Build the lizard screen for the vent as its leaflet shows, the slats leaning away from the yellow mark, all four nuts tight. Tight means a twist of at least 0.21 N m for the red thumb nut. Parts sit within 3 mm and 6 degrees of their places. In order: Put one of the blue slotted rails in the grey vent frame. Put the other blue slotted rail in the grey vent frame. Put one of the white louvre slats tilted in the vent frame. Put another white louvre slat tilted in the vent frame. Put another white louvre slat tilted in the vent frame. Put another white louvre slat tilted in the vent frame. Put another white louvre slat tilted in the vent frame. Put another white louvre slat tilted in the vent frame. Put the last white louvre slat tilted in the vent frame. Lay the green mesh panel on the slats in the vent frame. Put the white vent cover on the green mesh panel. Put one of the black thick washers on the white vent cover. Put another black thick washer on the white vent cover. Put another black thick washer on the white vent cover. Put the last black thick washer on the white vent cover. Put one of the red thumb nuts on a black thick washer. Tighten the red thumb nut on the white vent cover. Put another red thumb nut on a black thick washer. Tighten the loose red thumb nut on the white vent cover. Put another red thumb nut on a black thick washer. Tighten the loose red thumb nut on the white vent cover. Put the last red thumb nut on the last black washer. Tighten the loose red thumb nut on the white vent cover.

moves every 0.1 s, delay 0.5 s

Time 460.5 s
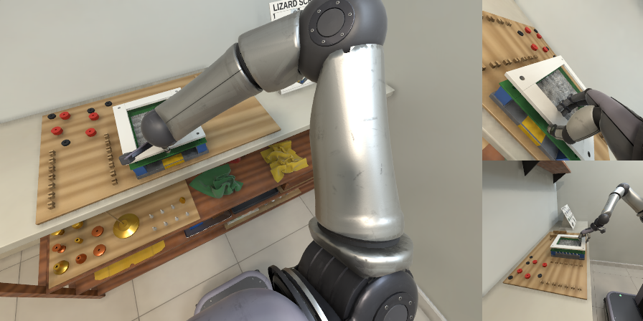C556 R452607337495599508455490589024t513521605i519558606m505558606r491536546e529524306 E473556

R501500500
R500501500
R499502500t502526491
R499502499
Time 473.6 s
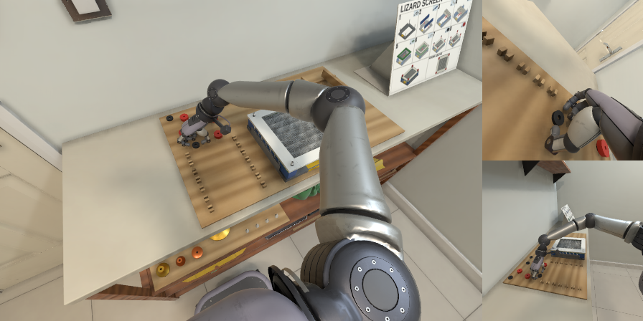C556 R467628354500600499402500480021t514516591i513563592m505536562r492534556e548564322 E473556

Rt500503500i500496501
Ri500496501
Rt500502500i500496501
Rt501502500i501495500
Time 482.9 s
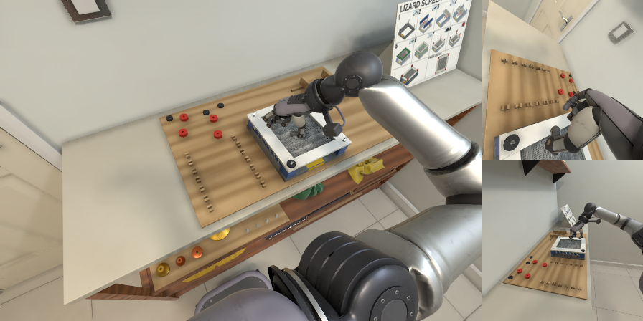C556 R526591338500600499415501553021t513516590i514562592m505536562r492534555e599571286 E473556

R453500545501532500500
R453500545502532500500e438473537
R454500545502532500500e434479533
R455501544502532500500e428484530
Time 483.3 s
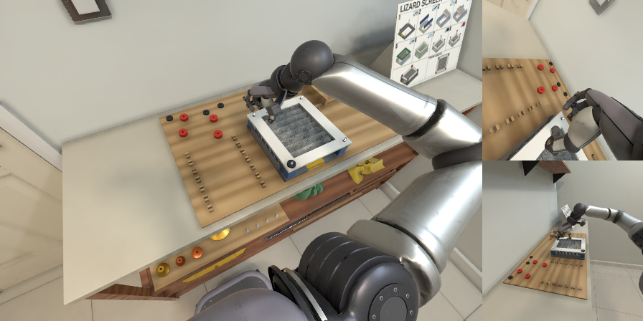C556 R513591350501600499435501576021t513516590i514562592m505536562r492534555e592562296 E473556

R455500544501532500500e423488525
R455501544501532500500e418493520
R456503543501531500500e414501515
R461511536501527500500
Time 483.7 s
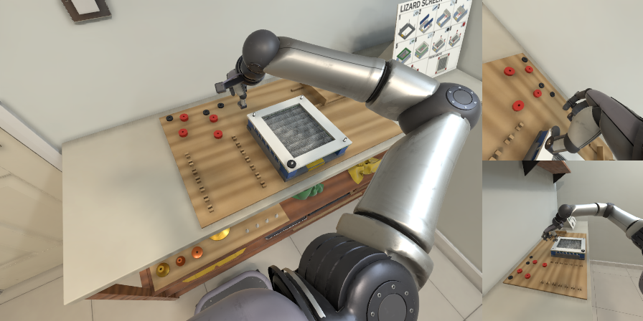C556 R497590366500600499469501595021t513516590i514562592m505536562r492534555e570549312 E473556

R469522528501522500500
R480531518501515500500
R489537511501509500500
R495540506501505499500
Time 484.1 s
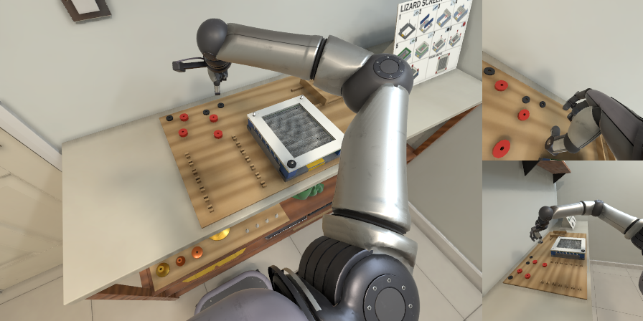C556 R483591381500600499503501600021t513516590i514562592m505536562r492534555e545546319 E473556

R496540503501503500500
R497540502501502500500e492522504
R497539501501502500500
R497534501
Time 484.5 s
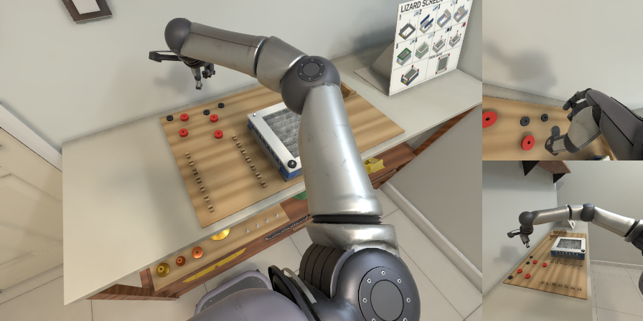C556 R474596389500600499525501597021t513516590i514562592m505536562r492534555e530549320 E473556

R498526501
R499515500500501500500
hold
hold
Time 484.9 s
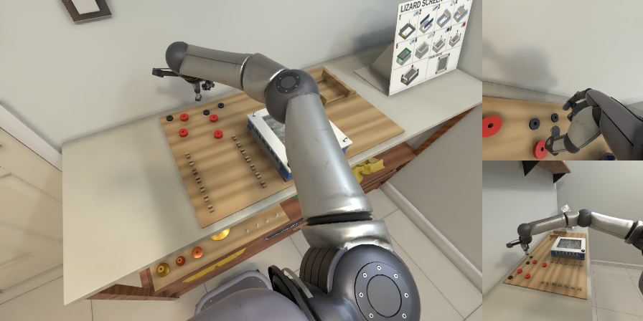C556 R473609391500600500530500595021t513516590i514562592m505536562r492534555e525555321 E473556

hold
hold
hold
R500498498
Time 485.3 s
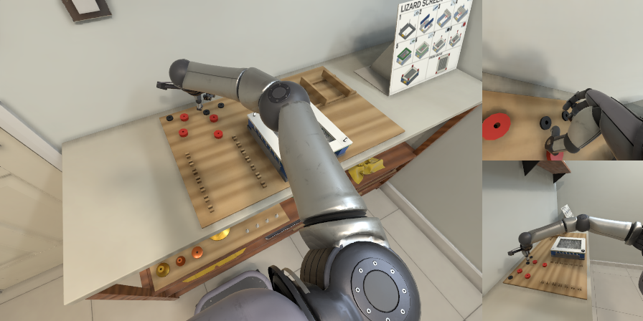C556 R472618392500600500531500595021t513516590i514562592m505536562r492534555e523561321 E473556

R500498497
hold
R500498498
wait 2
R500508499
R501517500
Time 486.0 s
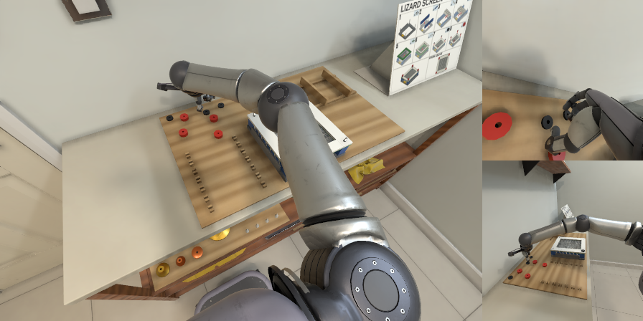C556 R472619392500600500531500595021t513516590i514562592m505536562r492534555e523561321 E473556

R501524500
R501525500
R500520499
R500515498
hold
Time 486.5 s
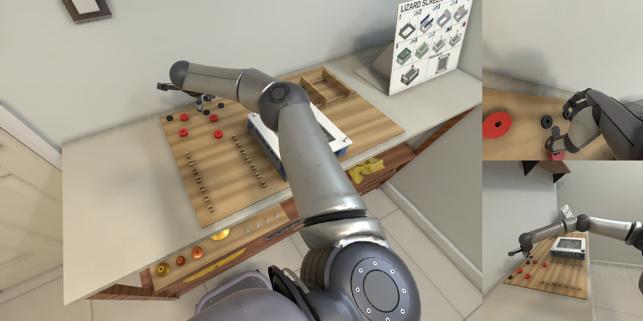C556 R472619392500600500531500595021t513516590i514562592m505536562r492534555e523561321 E473556

R500504499
R500501499
hold
hold
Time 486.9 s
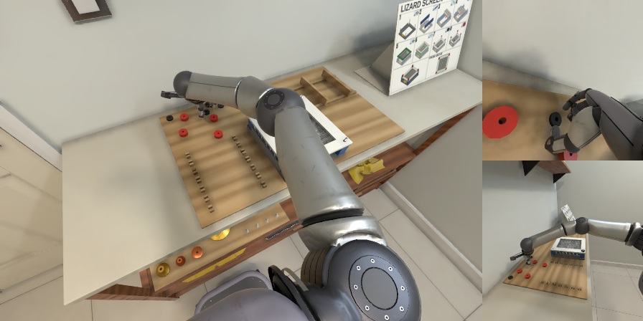C556 R472628392500600500531500595021t513516590i514562592m505536562r492534555e522565321 E473556

Rt501505500i500495500
hold
hold
Rt500503500i500496501
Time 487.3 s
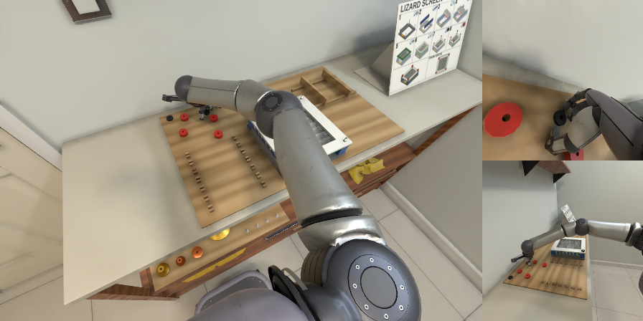C556 R472629392500600500531500595021t513516590i514562591m505536562r492534555e522565322 E473556

Rt500502500i500496501
Rt500502500i500496501
Rt500498500i500499500
Rt500501499i500498499m500500499r500500499
Rt500503499i500497499m500500497r500500497
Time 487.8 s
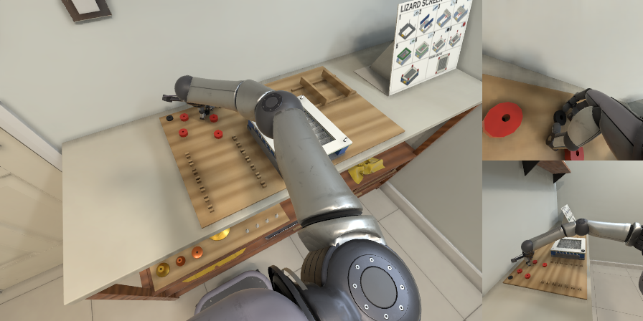C556 R472629392500600500531500595014t514520590i514558591m505536562r492534555e522565322 E473556

Rt501505499i501496499
R500498499m500500497
R500496499m500500497r500500498
R500492499i500496499r500500498
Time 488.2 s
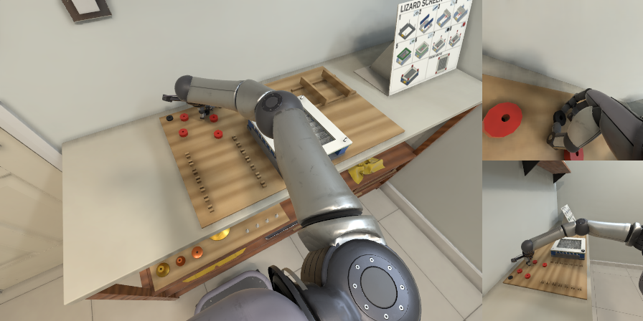C556 R472629392500600500531500595013t514520591i514555591m505536562r492534555e522565322 E473556

R500485499t500504499m500500497r500500498
R501474499r500500498e506491501
R503461499500501500500
R507451499500502500500m500501499r500501498
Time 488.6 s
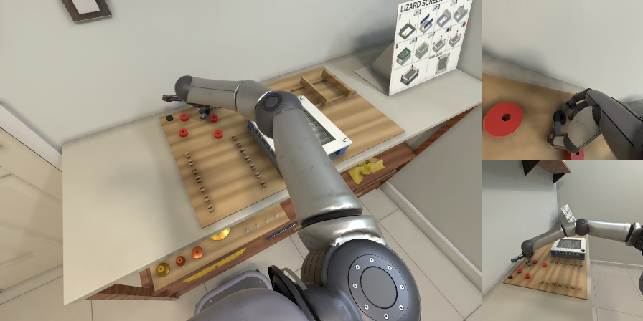C556 R472629392500600500531500595010t514522590i515554591m505536559r492534552e522565322 E473556

R511445499500503500500
R521451498500505500500
R535462498500508500500
R549477499500512500500e538486500
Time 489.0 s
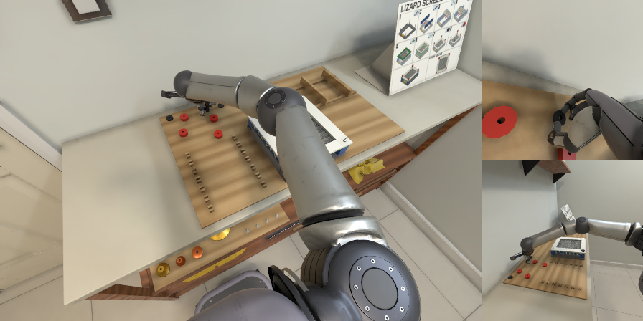C556 R473624392500600500531500595010t514523591i515554591m505536555r492534550e523564322 E473556

R558488499500514500500e543491500
R562495499500515500500e545495498
R563497499500515499500e543498497
R563498499500515499500e541499495
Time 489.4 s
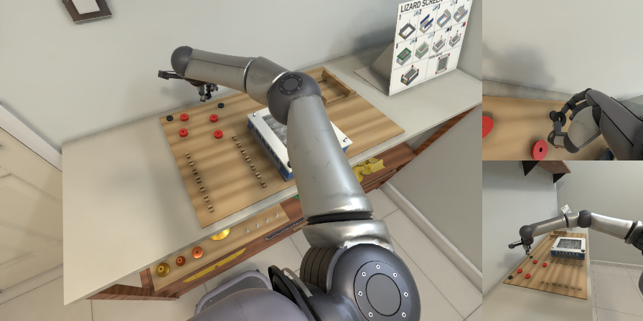C556 R477609392500600500535500594010t514523591i515554591m505537555r492535548e527556321 E473556

R563498499500515499500
R564499499500515500500
R564499499500515500500
R564499499500515500500
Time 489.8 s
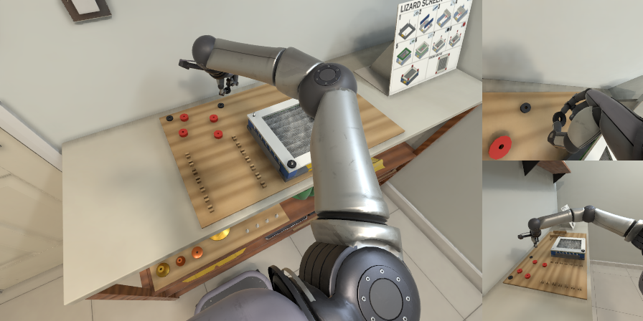C556 R495605392499600500548500588010t514523591i515554591m505537555r492535548e539552321 E473556

R563499499500515500500
R563499499500516500500e531506489
R564499499500516500500t501504498i501496499r500501500e529506489
R561501499500515499500e525507490
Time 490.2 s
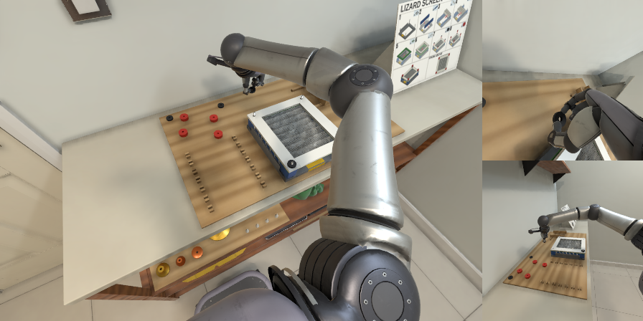C556 R515604392500600500562500578010t514523591i515554591m505537555r492535548e552552319 E473556

R556505499500513499500e522508491
R544508499500511499500
R531510499
R517508498500504500500
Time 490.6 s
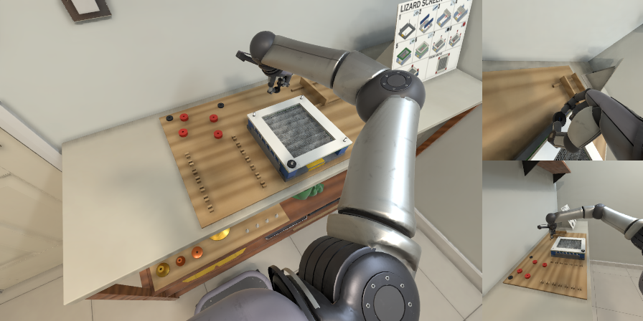C556 R535604393499600500574500567010t514523591i515554591m505537555r492535548e563552316 E473556

R508505499500502500500
hold
R500500499
hold
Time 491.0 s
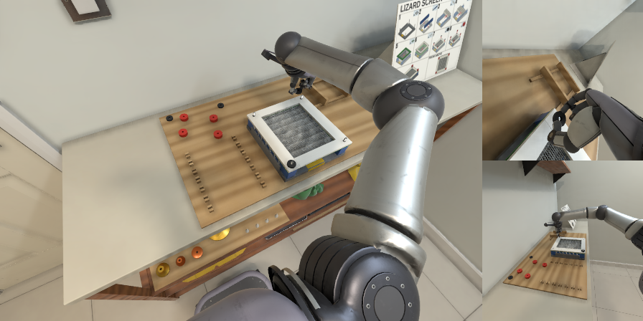C556 R552606393500600500583500556010t515523591i515554592m505537555r492536548e570555313 E473556

hold
hold
R499502500
R498504500
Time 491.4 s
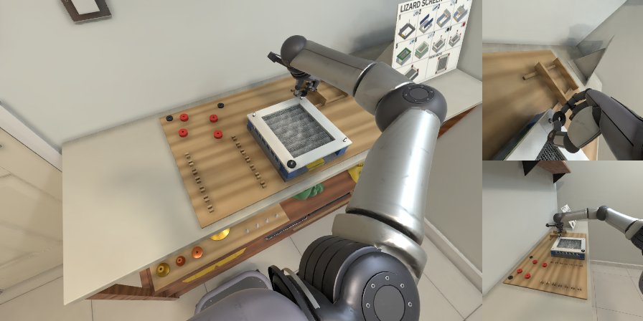C556 R556608392500600500584500554010t515523591i515554592m505537555r492536548e572556312 E473556

R498506500
R499506500
R499504499
hold
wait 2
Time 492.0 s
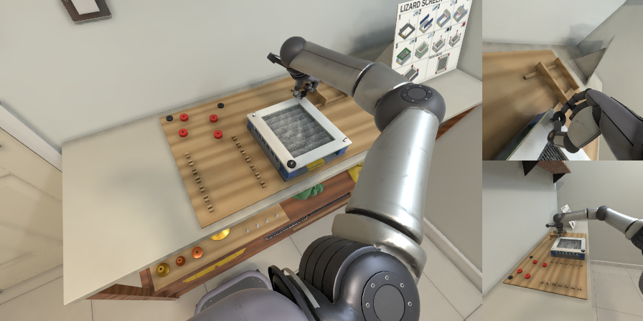C556 R555609393500600500584500554010t515523591i515554592m505537555r492536548e571556313 E473556

R500503499
R500506499
R500506499
hold
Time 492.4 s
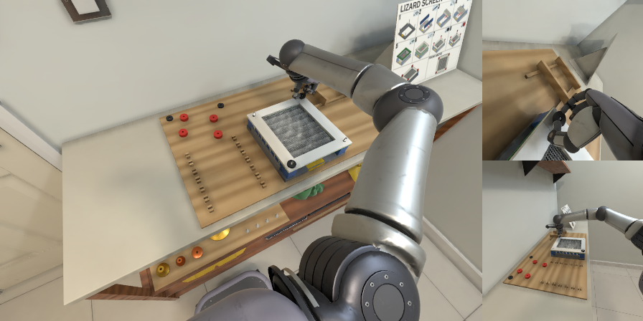C556 R555611393500600500584500554010t515523591i515554592m505537555r492536548e571556313 E473556

R499501499
hold
hold
hold
hold
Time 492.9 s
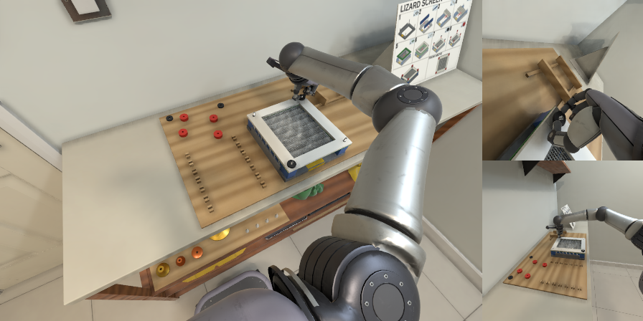C556 R555612393500600500584500554010t515523591i515554592m505537555r492536548e571557313 E473556

R499500499
hold
hold
Rt500502500i500497499
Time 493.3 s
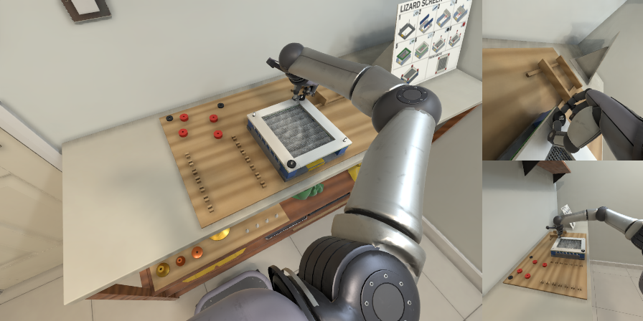C556 R555613393500600500584500554010t515523590i515554592m505537555r492536548e571557313 E473556

Rt500500501i500499500
Rt500498500i500502500
Rt500496501i500503500
Rt500495500i500504500
Rt499496500i499506500m500500502r500499502
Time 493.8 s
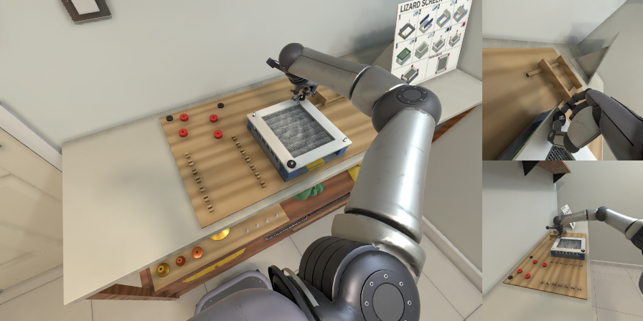C556 R555613393500600500584500554009t515524590i515554592m505537555r492536548e571557313 E473556

Rm500499504r500499504
Rm500499506r500499505
Rr500499504
Rm500500503r500499503
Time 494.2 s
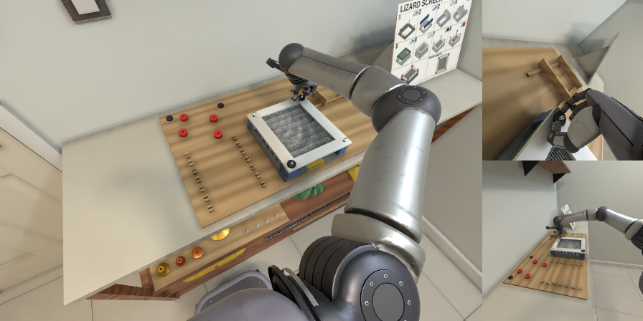C556 R555613393500600500584500554012t515522591i515556592m505537555r492536548e571557313 E473556

Rm500500502
R499497499
Rr500500501
hold
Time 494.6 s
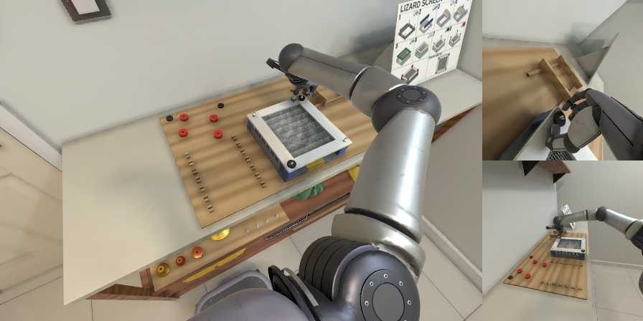C556 R555613393500600500584500554018t514518591i514562592m505536560r492534553e571557313 E473556

hold
hold
hold
R498491500t500498500i500501500
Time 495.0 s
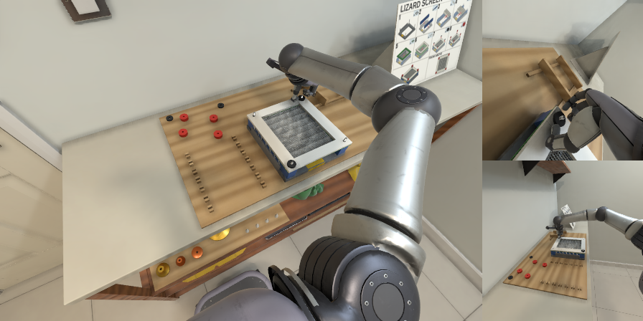C556 R555613393500600500584500554019t514518591i514562592m505536562r492534555e571557313 E473556

R497482500500499500500
R494468500t500499500
R490457500500497500500
R479455501500494500500
R468460502500491500500e486488504
R455473504500488500500
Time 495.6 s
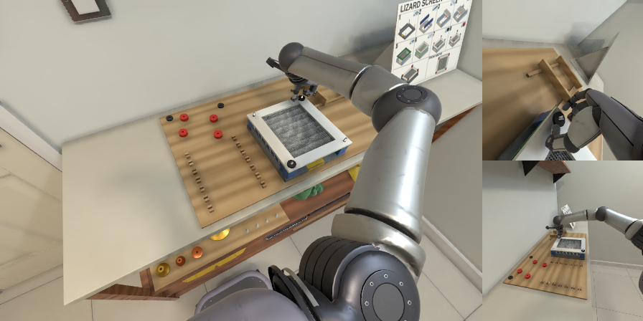C556 R555612393500600500584500554020t514517591i514562592m505536562r492534555e571556313 E473556

R446486505500485500500
R440494506500484500500
R438498505500483500500
R437499505500483500500
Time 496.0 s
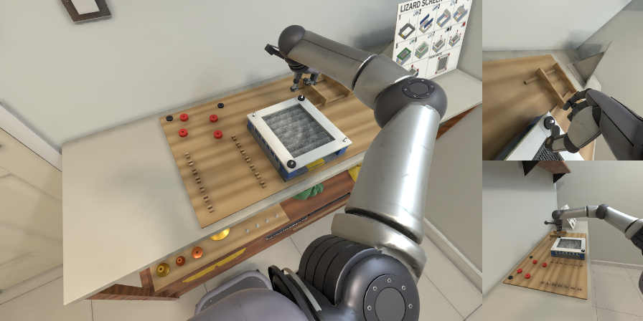C556 R552601393500600500583500556020t514516591i514563592m505536562r492534555e570553313 E473556

R437499505500482500500
R437499505500482500500e465503510
R437499506501482500500
R438499506501483500500
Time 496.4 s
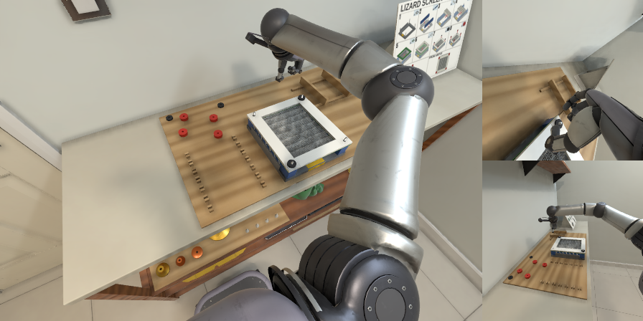C556 R537594395500600500574500567020t514516591i514563592m505536562r492534555e562549315 E473556

R438500506501483500500
R441503505500484500500
R445510504500485501500
R458519503500488501500
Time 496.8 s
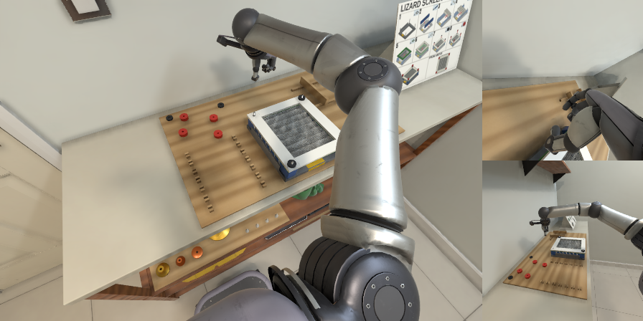C556 R517594397500600500560500580020t514516591i514563592m505536562r492534555e551548319 E473556

R471529501501492501500
R484535500501495500500
R490538500e494520503
R494539499500498500500
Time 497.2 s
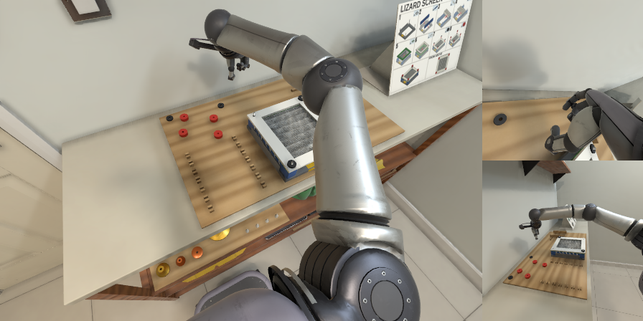C556 R498595399500600500544500590020t514516591i514563592m505536562r492534555e538550321 E473556

R494538499
R495532499500499500500
R496525499
R498515499
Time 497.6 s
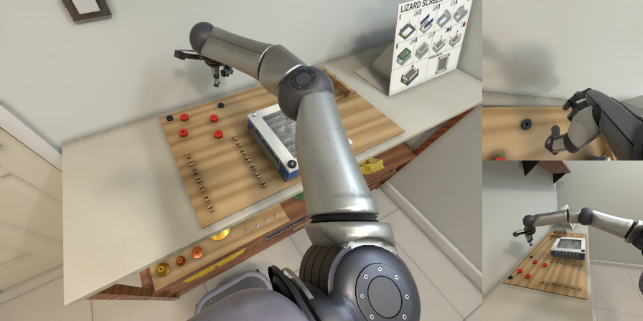C556 R487603400500600500534500594020t514516591i514563592m505536562r492534555e530554321 E473556

hold
hold
hold
hold
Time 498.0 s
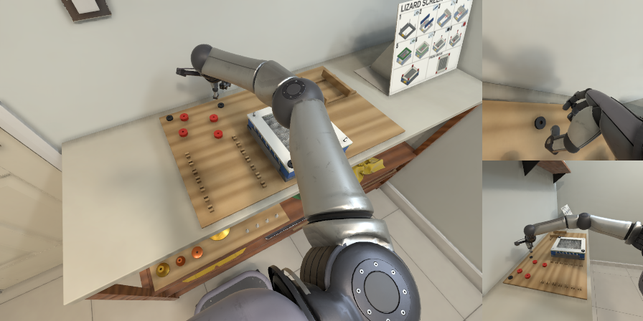C556 R485616401500600500532500595020t514516591i514563592m505536562r492534555e528561322 E473556

hold
hold
R500498498
hold
